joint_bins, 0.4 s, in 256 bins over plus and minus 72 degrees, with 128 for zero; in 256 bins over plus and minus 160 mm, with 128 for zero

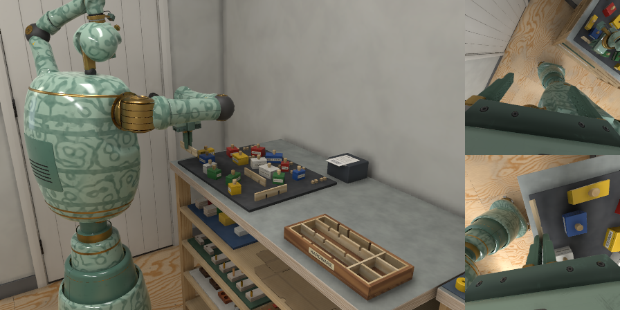R joints 92 19 -91 96 119 -107 40, 460 -39 106, 0 -1 -100, 95 -31 1, 5. L joints 168 51 -106 110 -93 141 -172, 287 244 484, 10 -1 -100, 1 -100 1, 110. Torso joints 336. Base. Camera -724 -1256 680, 73 60 -34, 63 -77 -1

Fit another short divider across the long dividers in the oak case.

128 127 128 127 128 128 128 0 128 129 127 128 127 128 127 255 128 126 70 128
